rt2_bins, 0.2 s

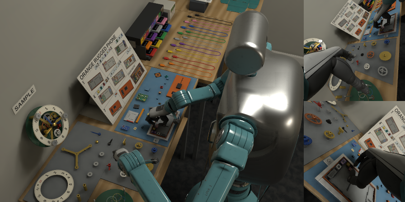R 416 -37 20, 0 0 -100, 100 7 0, 6, tips 18 32 106, 18 62 108, 6 43 75. L 422 302 150, 0 0 -100, -77 64 0, 96, tips 15 12 123, 21 -106 124, 4 -106 125. Base. Camera 88 891 1253, 24 -64 -73, -94 -34 -1

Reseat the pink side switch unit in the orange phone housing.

0 128 128 123 128 128 128 239 128 128 128 128 128 128 128 128 128 128 128 128 128 128 128 0 128 128 128 128 128 128 128 128 128 128 128 128
